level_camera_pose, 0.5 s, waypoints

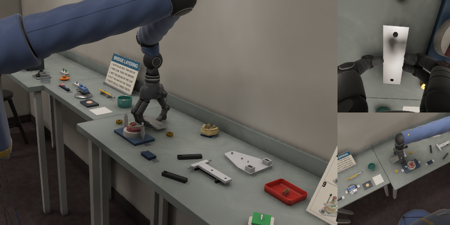R -48 582 1482, 1 100 0, -79 0 -61, 45, tips 0 -35 163, 15 33 161, -15 32 161. Camera 1413, 1 34 94, 100 -4 0
R488646620501600500421500439045t500500500i500500500m500500500

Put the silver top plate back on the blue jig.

R488640620500600499421500439030t500508493i500494498m500494498
